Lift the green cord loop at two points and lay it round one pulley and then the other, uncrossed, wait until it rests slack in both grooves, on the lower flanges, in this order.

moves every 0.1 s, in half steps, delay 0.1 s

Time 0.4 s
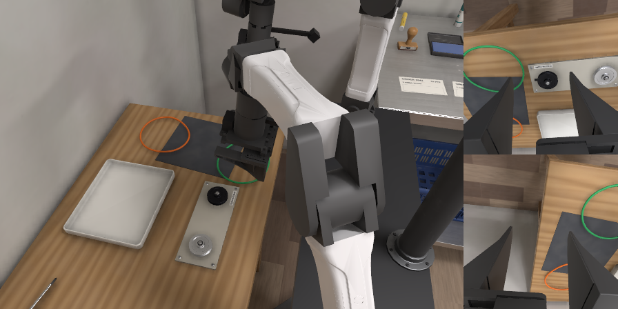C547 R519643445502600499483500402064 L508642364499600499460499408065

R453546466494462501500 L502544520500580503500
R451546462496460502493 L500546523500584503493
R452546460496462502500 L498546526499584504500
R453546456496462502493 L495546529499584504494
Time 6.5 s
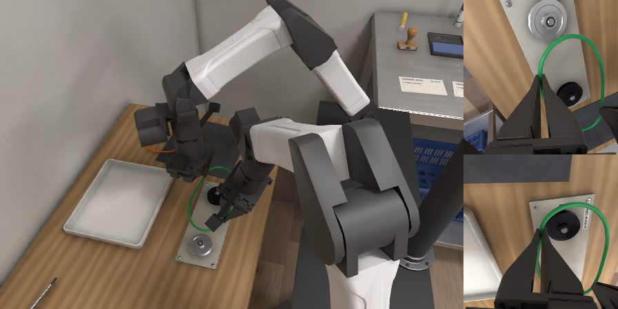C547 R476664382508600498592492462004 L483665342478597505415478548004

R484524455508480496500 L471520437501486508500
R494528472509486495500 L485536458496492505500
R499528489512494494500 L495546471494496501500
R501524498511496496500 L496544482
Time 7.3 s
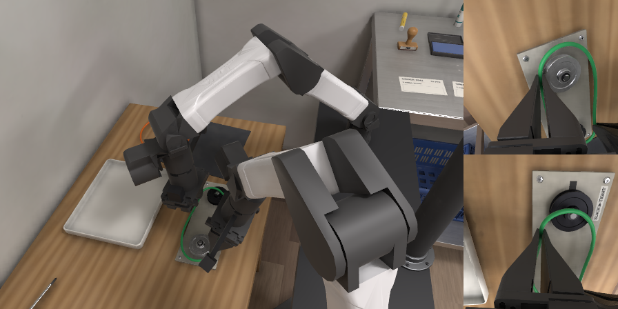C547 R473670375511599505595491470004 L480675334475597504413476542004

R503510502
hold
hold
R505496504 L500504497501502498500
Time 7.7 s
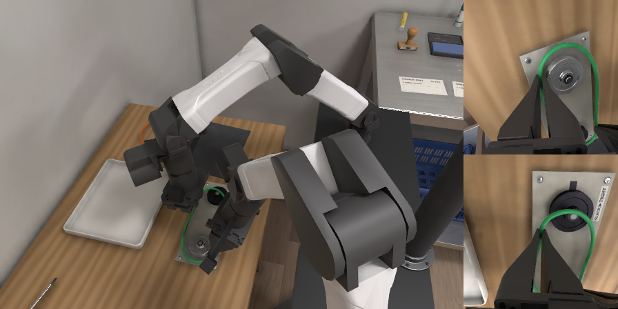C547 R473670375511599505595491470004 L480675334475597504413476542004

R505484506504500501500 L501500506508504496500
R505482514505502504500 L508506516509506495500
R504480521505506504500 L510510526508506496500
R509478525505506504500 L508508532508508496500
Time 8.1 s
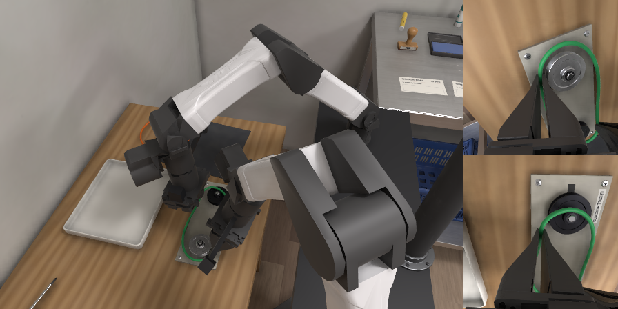C547 R474670377511599507595491469004 L481676337478597509413477543004

R509478527502506504500 L507504533509508495500
R508486526498504503500 L505498529520510490500
R504494521492504504500 L500492523530510488500
R505500514492502504500 L501488516534510489500
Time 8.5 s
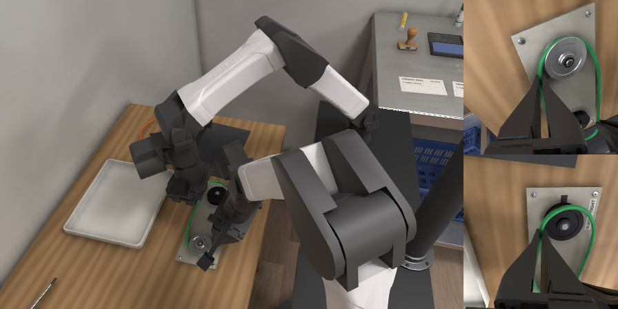C547 R476669380510599505594492467004 L482677341485597520414477545004

R504500511493502502500 L497484510530508490500
hold
R501492508499500502500 L498490509
hold
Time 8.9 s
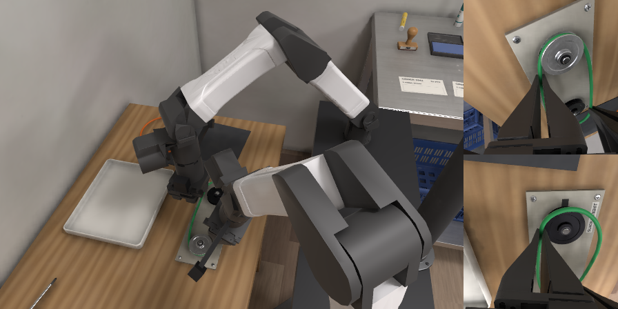C547 R476670380509600502594492466004 L482676341491595530414477545004

R501490508
hold
hold
hold
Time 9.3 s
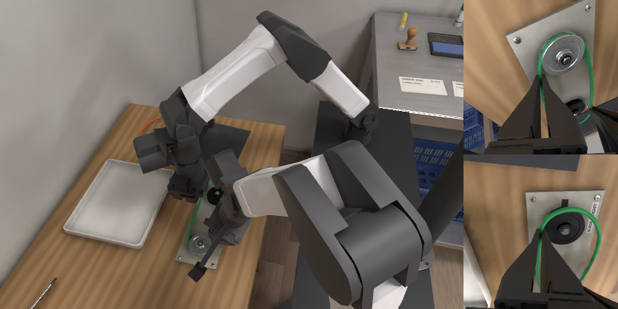C547 R476670380509600502594492466004 L482676341491595530414477545004

hold
R498496506496500502500 L501500506498500503500
R495502506494500505500 L505508504488498506500
R494508511494502505500 L505510506481496508500
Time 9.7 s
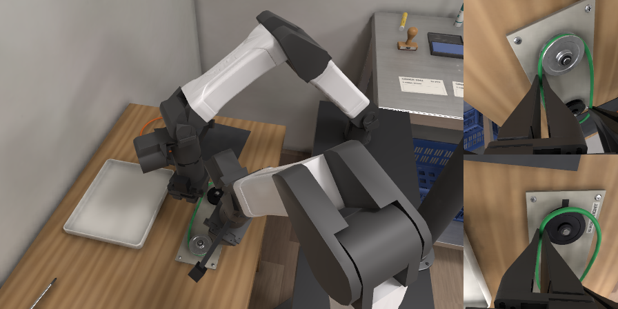C547 R476671380508600500594492466004 L483676341489596527414477545004

R493510512494504505500 L503508512481496511500
R491512508496512502500 L501500511489504507500
R492510504499524502500 L501492506500514503500
R490500497499538504500 L504494498503526500500
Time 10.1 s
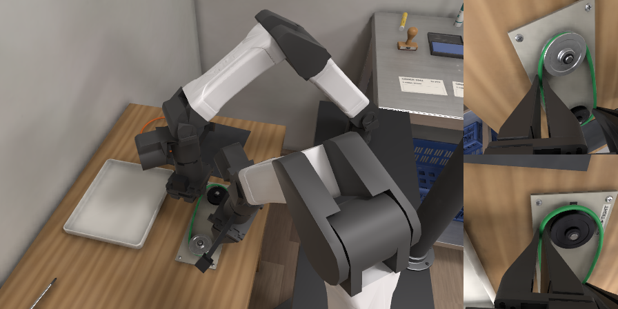C547 R475673380506600495591493459004 L482677341484597519416476549004

R483492492495546509500 L509494495503530500500
R488496493494542511500 L509492492502528501500
R494498498493534509500 L505492494503520502500
R500496500495520506500 L502494497503512502500
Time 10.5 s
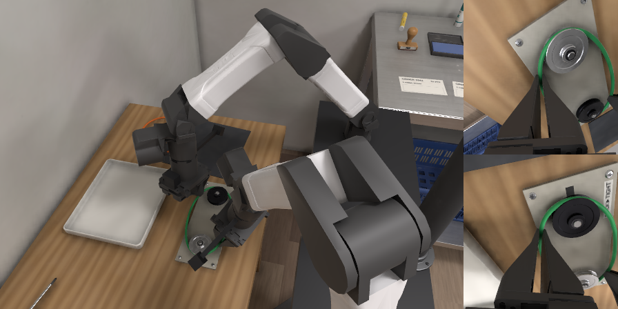C547 R473674378500600492578495438004 L484676339487597521426476562004

R499490502496510505500
hold
hold
R496488502
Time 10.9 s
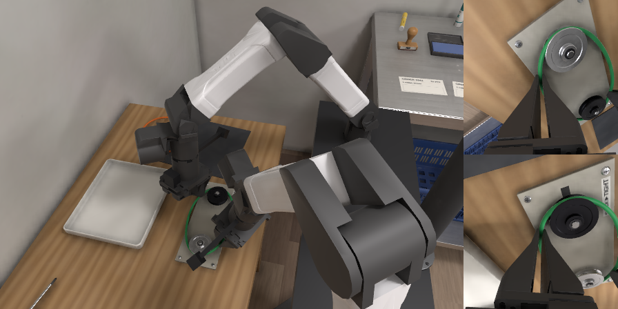C547 R474674378499600491576495436004 L484677339487597521427476564004

R496488502498504503510 L500496500503502500510
R496488502498504503506 L500496500503502500506
hold
R496480499 L504490501
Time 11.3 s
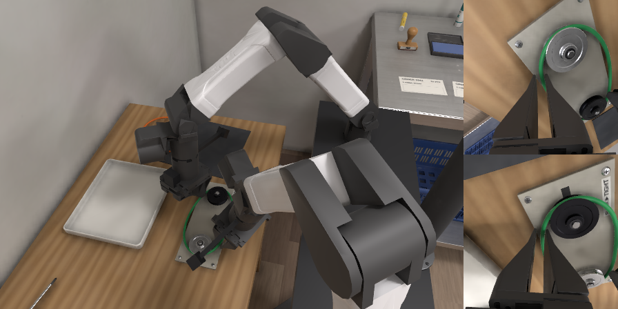C547 R474675379499600491576495435010 L484677339487597521427476564010

R496472502 L508484499501502498500
R496460505498500503500 L513476490
R494448508498498503517 L516466482500498497517
R490428513 L523444477500498500500
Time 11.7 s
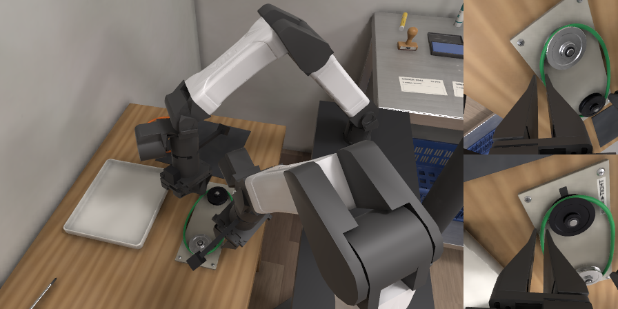C547 R474671380500600492576495435012 L485673338487597521427476564021

R487412517496500505522 L528428471499498502513
R488414519 L525428474500500503500
R489426517 L519442479
R494452511 L511464486502498501500
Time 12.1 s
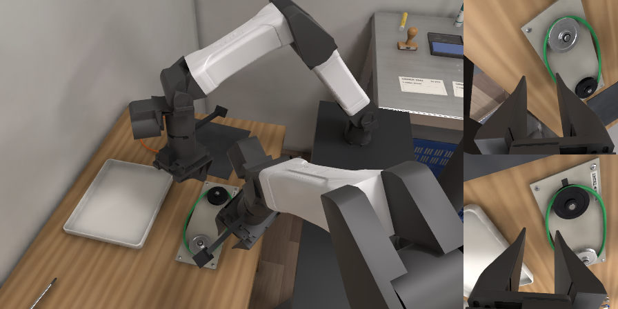C547 R473660383499600491576495435034 L488663334486597522427475564034

R495470504 L505478494
hold
L500490500
R496484499
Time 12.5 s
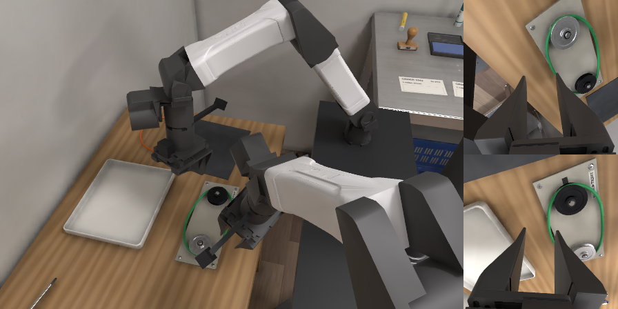C547 R473657383499600491576495435034 L489660333487597522427476564034

hold
hold
hold
hold
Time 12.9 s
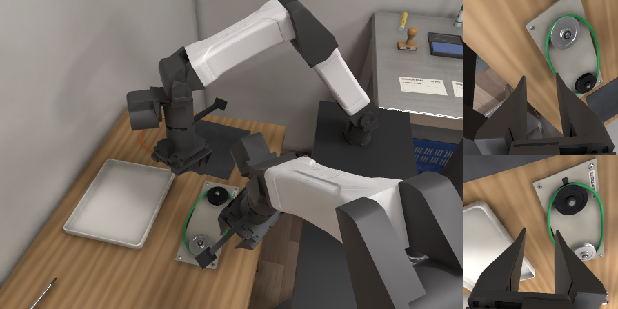C547 R473657383499600491576495435034 L489660333487597522427476564034

hold
hold
hold
hold
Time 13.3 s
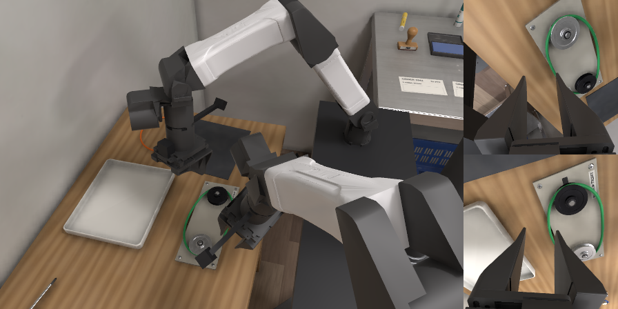C547 R473657383499600491576495435034 L489660333487597522427476564034

hold
hold
hold
hold
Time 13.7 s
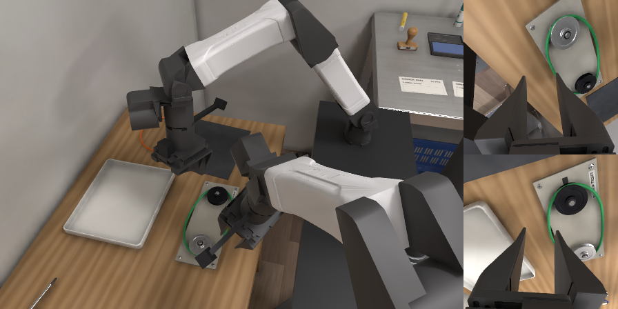C547 R473657383499600491576495435034 L489660333487597522427476564034

hold
hold
hold
hold
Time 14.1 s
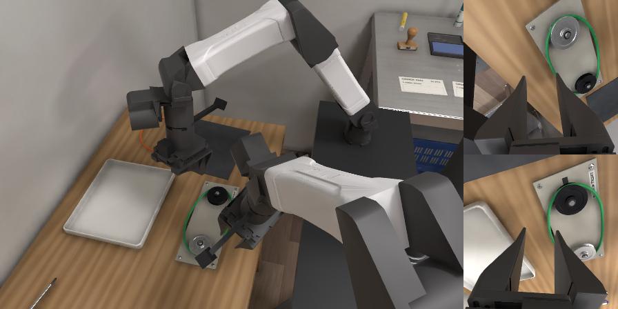C547 R473657383499600491576495435034 L489660333487597522427476564034

hold
hold
hold
hold
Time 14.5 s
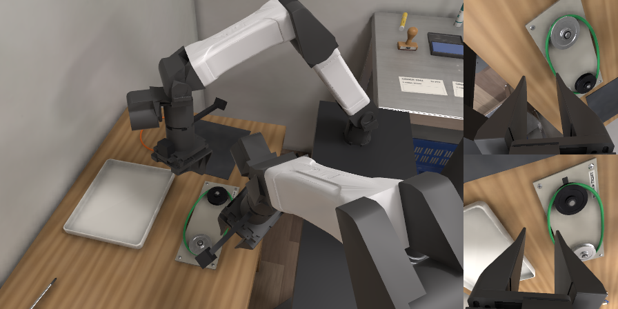C547 R473657383499600491576495435034 L489660333487597522427476564034

hold
hold
hold
hold
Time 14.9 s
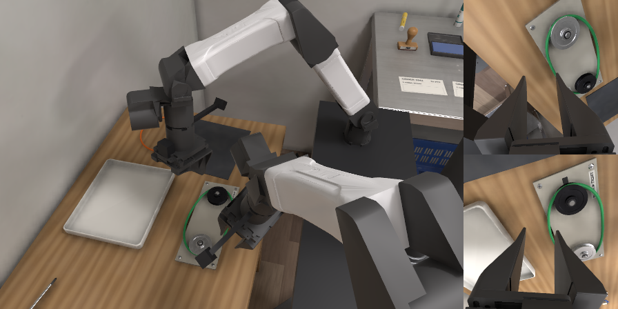C547 R473657383499600491576495435034 L489660333487597522427476564034

done
